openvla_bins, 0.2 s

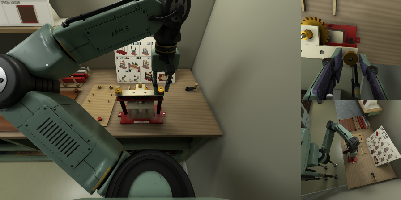R 45 -51 415, -1 67 74, 100 -6 6, 35. Base. Head 0 48. Camera 474, 0 -67 -74

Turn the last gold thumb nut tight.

128 128 128 128 74 68 75 128 128 128 128 128
